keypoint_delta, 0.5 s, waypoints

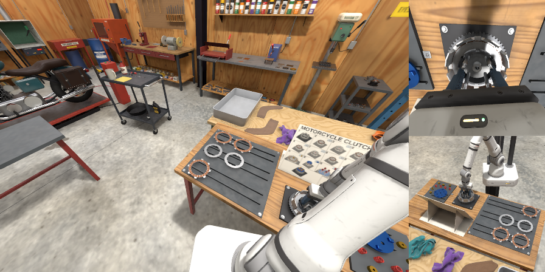R 499 661 248, 0 100 -1, -90 0 43, 60. Base. Camera 1584, 0 68 74, 100 0 0

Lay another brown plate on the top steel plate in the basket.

R500469501504500498496501502 B500500500
